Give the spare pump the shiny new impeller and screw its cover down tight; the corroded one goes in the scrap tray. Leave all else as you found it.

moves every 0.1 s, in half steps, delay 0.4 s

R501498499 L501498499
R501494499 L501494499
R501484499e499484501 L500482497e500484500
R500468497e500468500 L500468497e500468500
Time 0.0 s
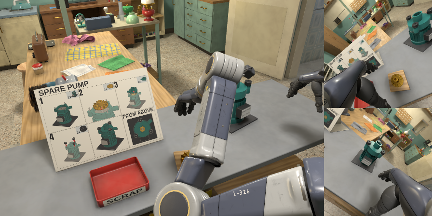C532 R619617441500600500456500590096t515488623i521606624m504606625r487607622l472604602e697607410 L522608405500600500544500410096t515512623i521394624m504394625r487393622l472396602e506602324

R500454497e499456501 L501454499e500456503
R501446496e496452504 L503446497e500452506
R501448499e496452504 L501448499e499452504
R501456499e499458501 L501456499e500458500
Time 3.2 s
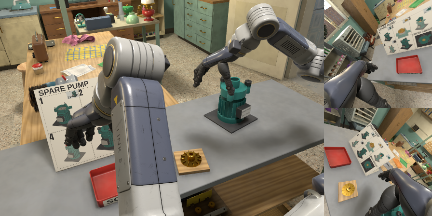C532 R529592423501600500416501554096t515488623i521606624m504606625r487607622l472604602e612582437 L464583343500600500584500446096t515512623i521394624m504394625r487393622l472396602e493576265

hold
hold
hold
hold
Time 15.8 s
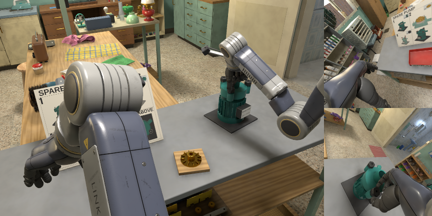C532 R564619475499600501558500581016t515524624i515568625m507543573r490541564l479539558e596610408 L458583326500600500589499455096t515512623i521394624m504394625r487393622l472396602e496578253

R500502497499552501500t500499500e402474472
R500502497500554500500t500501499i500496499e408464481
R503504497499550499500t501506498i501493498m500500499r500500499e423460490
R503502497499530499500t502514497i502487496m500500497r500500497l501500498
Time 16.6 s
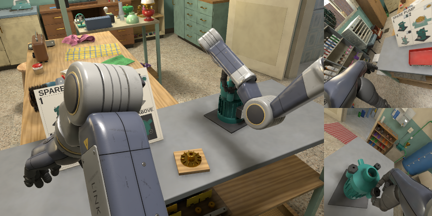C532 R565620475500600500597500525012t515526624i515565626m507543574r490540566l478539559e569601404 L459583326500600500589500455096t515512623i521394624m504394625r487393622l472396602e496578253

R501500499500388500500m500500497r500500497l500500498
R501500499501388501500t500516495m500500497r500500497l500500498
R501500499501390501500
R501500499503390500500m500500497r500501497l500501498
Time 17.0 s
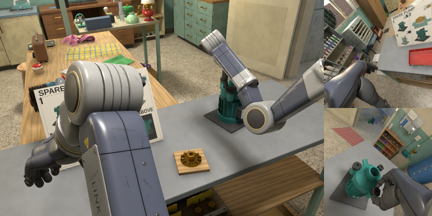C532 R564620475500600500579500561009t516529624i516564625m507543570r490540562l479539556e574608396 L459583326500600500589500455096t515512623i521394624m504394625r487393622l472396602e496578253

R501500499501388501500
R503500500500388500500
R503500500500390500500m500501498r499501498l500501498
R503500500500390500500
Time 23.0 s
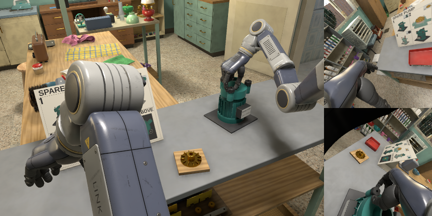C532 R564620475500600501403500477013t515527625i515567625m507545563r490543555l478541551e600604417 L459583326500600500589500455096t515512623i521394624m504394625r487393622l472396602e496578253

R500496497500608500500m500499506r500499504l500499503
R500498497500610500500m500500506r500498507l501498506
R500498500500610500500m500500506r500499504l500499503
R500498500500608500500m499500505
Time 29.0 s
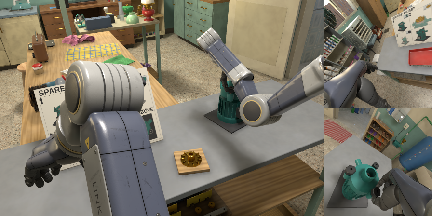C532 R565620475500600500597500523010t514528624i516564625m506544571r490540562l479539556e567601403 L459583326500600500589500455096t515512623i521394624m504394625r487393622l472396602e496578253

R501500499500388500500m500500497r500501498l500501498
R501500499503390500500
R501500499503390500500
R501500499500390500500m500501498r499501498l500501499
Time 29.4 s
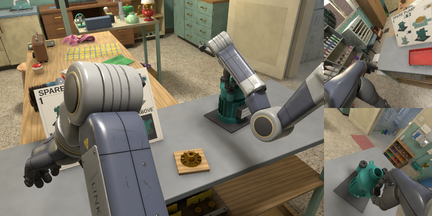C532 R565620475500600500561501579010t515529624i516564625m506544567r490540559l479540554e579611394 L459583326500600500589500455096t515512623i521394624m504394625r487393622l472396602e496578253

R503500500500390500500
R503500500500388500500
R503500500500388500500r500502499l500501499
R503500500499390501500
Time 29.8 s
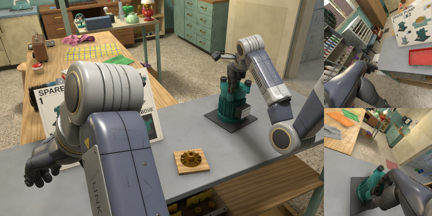C532 R564620475500600500483500599010t515529624i516564625m506544564r490541558l479541552e589615392 L459583326500600500589500455096t515512623i521394624m504394625r487393622l472396602e496578253

R503500500499390501500
R503500500500396500500
R504500498500418500500
R503498500500436500500e515470548
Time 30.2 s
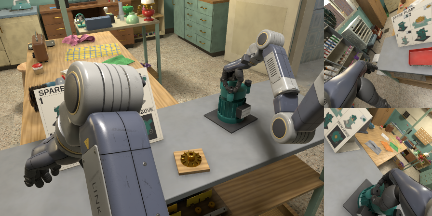C532 R564620475501600500416500554010t515529624i516564625m506545563r490542556l478542551e590610404 L459583326500600500589500455096t515512623i521394624m504394625r487393622l472396602e496578253

R501498499500442500500e546474547
R504500498500454500500t500510498i501491498e559480540
Rt500501500i500499500
R504500498499520499500t500498500i500501500
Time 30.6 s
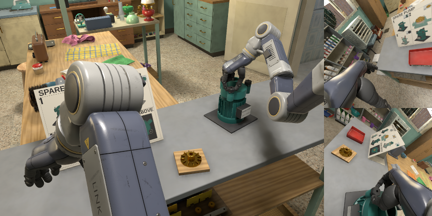C532 R564620475500600501401500488010t516529624i516564625m506545563r490543556l478542551e592603417 L459583326500600500589500455096t515512623i521394624m504394625r487393622l472396602e496578253

R501498499499566499500t499496500i500501500
R501496499500598500500t500496500i501502500
R501494499501610501500i500501500
R503494497500610503500i500501499
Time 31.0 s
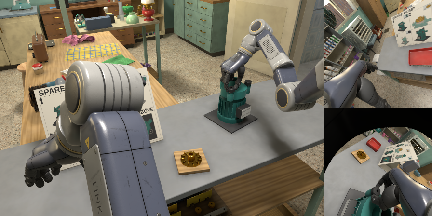C532 R565619475500600500407500464011t516529624i516566626m506545563r490543556l478542551e600602421 L459583326500600500589500455096t515512623i521394624m504394625r487393622l472396602e496578253

R501494499499608501500t500499500m500499503r500499502l500499501
R500496497500608500500m500499506r500497503l501498505
R500498497500610500500r500497503
R500498500500610500500t499500500m500500505r500498503l500499503
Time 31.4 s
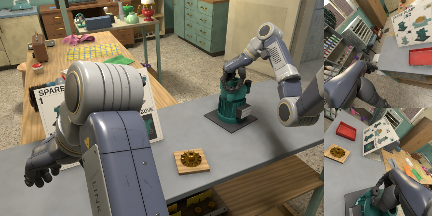C532 R565619475500600500406500535016t516525624i516568626m506545563r490543556l478542551e598611406 L459583326500600500589500455096t515512623i521394624m504394625r487393622l472396602e496578253

R500498500500610500500i499501501m500500504r500500505l500500502
R499502499500608500500t499500500m500499503r500500505
R500504500500608500500m500500502l500500502
R500504500499610499500m500500502r500500502e450474538
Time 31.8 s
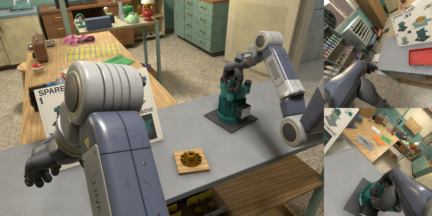C532 R565618475500600499462500592017t516524624i516569625m506543568r490540559l478540555e596615395 L459583326500600500589500455096t515512623i521394624m504394625r487393622l472396602e496578253

R501502499499612499500r500500502l500500502
R503502500499606499500t500505500i500494500m500501502r500500502l501499503
R503502500497596500500i500494500l501499502e423450529
R503502500497586500500t500505500i500493500e403442509
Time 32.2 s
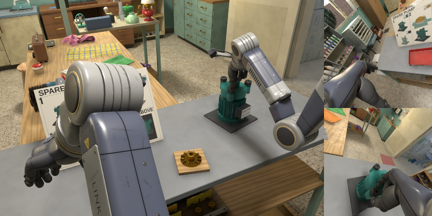C532 R564619475499600501541500591017t515524624i515569626m506543572r490540564l478540557e587612398 L459583326500600500589500455096t515512623i521394624m504394625r487393622l472396602e496578253

R500502497499556499500t500503499i500497499e422454497
R498502496t502509498i501492498m500500499r500500499l500500499
R501500499500470500500t502514496i502485495m500500497r500500497l500500497
R501500499499420501500t502516495i503481493l501500497
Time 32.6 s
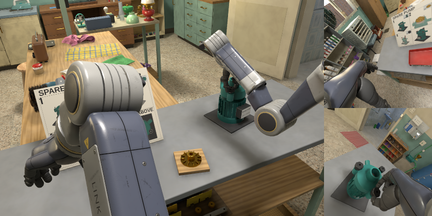C532 R565619476499600501593500537013t514526625i515564626m506544574r490540566l479539560e571602404 L459583326500600500589500455096t515512623i521394624m504394625r487393622l472396602e496578253

R501500499500394500500m500500497r500500497
R501500499501390499500t501517496i503482494m500500497r500500497l501501498
R500498497501390499500m500500497l500500498
R500498497500388500500m500500497r500500497l500500498
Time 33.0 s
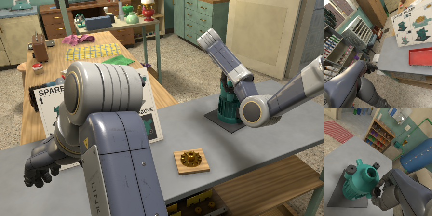C532 R565620475500600500592500538011t515528624i515564626m507544572r490540564l478539558e571604400 L459583326500600500589499455096t515512623i521394624m504394625r487393622l472396602e496578253

R501500499501388501500t499516495m500500497r500500497l500500498
R501500499501388501500
R501500499500388500500m500500497r500501497l500501498
R503500500500390500500
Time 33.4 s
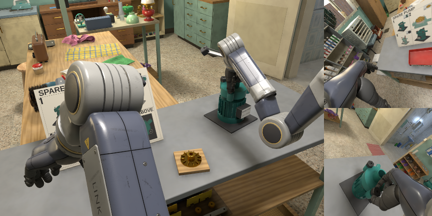C532 R565620475501600500534500594010t516529624i515564626m507544569r490540561l479540555e584613392 L459583326500600500589499455096t515512623i521394624m504394625r487393622l472396602e496578253

R503500500500390503500m500500497l500501498
R504500498500388503500
R504500498500388500500i503481493m500501498r499501499l500501499
R503500500500390500500
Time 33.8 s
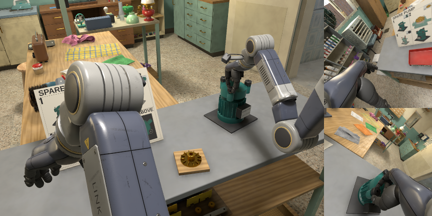C532 R564620475501600500453501588010t515529624i515564626m507544566r490540558l479540553e590614395 L459583326500600500589500455096t515512623i521394624m504394625r487393622l472396602e496578253

R504500501499406501500
R504498501499428501500i503482494r500502499
R503498500500440500500e526470548
R503498500499446499500t499513497i503485496e555474547
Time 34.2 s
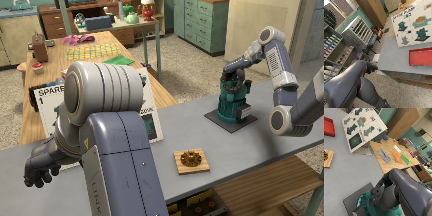C532 R564620475501600501403500525011t515528624i515564625m507545563r490541557l478541551e591608410 L459583326500600500589500455096t515512623i521394624m504394625r487393622l472396602e496578253

R506500500499466499500t500505499i501495499r500499500e549482533
R506500500499496501500t500499500i500501500
R503498500499542501500t500498500i499501499
R503496500497586500500t500496500i500502500
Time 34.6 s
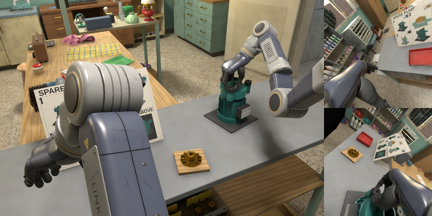C532 R564620475500600501404500472011t516528624i515563625m507545563r490543556l478542551e598601421 L459583326500600500589500455096t515512623i521394624m504394625r487393622l472396602e496578253

R504496498499606501500t500496500i500503500
R503494497500610500500i500502500
R503494497500608500500t500499500
R501494499500608500500i500501500m500499503r500499502l500499501
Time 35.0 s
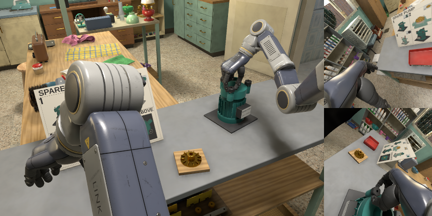C532 R564620475500600500401500484014t515526624i515566626m507545563r490542556l478542551e600605416 L459583326500600500589499455096t515512623i521394624m504394625r487393622l472396602e496578253

R499496499500610500500m500499506r500499503l500500503
R499496499500610500500r500499503l500500503
R501498499500608500500m500500506r500501505l500499502
R500500500500608500500m500500502r500500505l501497504
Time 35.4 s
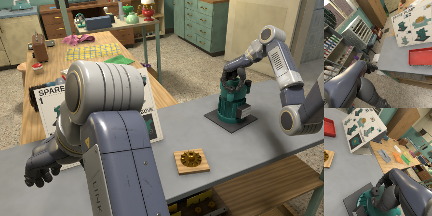C532 R565619475500600500421500561019t515523624i515569626m507545563r490542556l478542551e598614401 L459583326500600500589500455096t515512623i521394624m504394625r487393622l472396602e496578253

R499504499500610500500m499500502
R499504499500610500500m499500502r500499503l501499503
R500504500499610499500r500500502
R503504500497610500500t500503500i500496500m500500504r500500502l500500502
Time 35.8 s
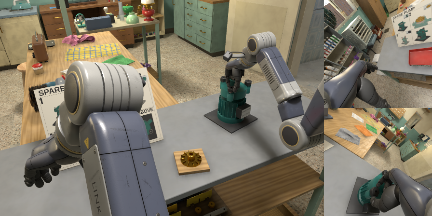C532 R565618475499600500491500600018t515523624i515569626m507544570r490541561l478541554e594615395 L459583326500600500589500455096t515512623i521394624m504394625r487393622l472396602e496578253

R503502500497600500500t500510500i500495500r500500502l500500502
R503500500499588499500t500507500i500494500e420450523
R501500499499572499500t500499500i500494500e411446503
R498502496497540500500t501505498i500495498m500500499r500500499
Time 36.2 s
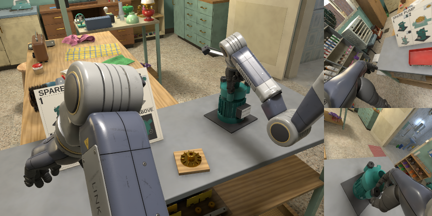C532 R565619475499600501567500574018t515523624i516569626m506544572r490540565l479539558e582609401 L459583326500600500589500455096t515512623i521394624m504394625r487393622l472396602e496578253

Rt502512497i501488496m500500497r500500497l501501498
Rt502517495i503483493
Rm500500497r500500497l501501497
R500500497500488500500t502517495i503483494m500500497r500500497e493504487
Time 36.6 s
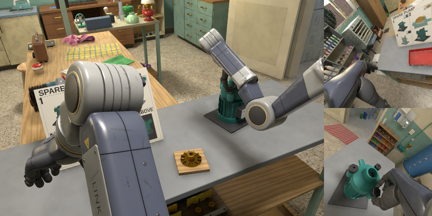C532 R565619475500600501597500523013t514526625i515565626m506544574r490540566l478539559e568600404 L459583326500600500589500455096t515512623i521394624m504394625r487393622l472396602e496578253

R499500499500454500500m500500497r500500497l500500498e493518458
R501500499500424500500m500500497r500500497l500500498e513534443
R501500499501408499500
R501500499501404499500m500500497r500500497l500501498
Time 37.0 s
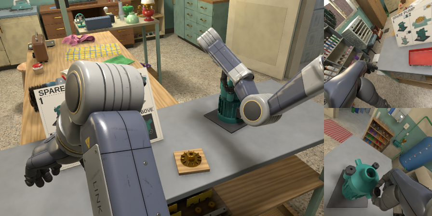C532 R565620475500600500597500522010t515528624i516563625m506544571r490540563l479540557e567600403 L459583326500600500589500455096t515512623i521394624m504394625r487393622l472396602e496578253

R501500499500404500500
R501500499501404501500i502483495m500500497r500501497l500501498
R501500499501404501500
R501500499500404500500m500500497l500501498
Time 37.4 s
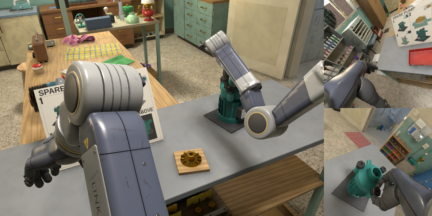C532 R565620475500600500570500571010t516529624i516564625m506544568r490540560l479540555e574608393 L459583326500600500589499455096t515512623i521394624m504394625r487393622l472396602e496578253

R501500499500404500500
R503498500501416501500i502482494m500501498r499501499
R504494498501452501500
R503490500501484501500
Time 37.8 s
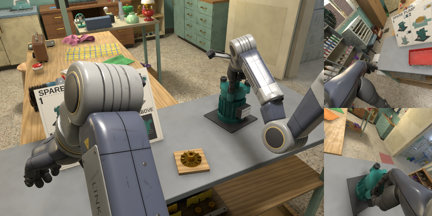C532 R564620475500600500507500600010t515529624i516564625m506544565r490541557l478541552e584614389 L459583326500600500589500455096t515512623i521394624m504394625r487393622l472396602e496578253

R501486499
R503484497
R503486497
R503490500
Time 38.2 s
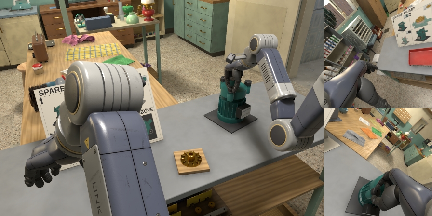C532 R564619475500600500460500591011t515528624i515564625m506545562r490542556l478542551e586614392 L459583326500600500589499455096t515512623i521394624m504394625r487393622l472396602e496578253

hold
hold
R494488489
R485484475
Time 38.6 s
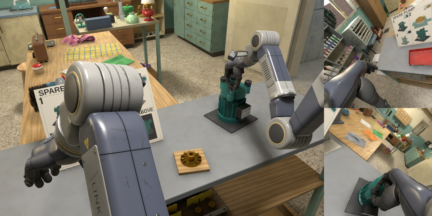C532 R565616475500600500459500591011t515528624i515564625m506545562r490542556l478542551e585613393 L459583326500600500589500455096t515512623i521394624m504394625r487393622l472396602e496578253

R474510458t500516495r500501500
R468546444499500499500
R466570443
R468582450
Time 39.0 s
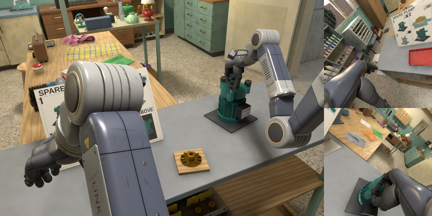C532 R563615474500600500459500591011t515528624i515564625m506545562r490542556l478542551e585613393 L459583326500600500589500455096t515512623i521394624m504394625r487393622l472396602e496578253

R472590457
R477592461
R479594466
R484594471
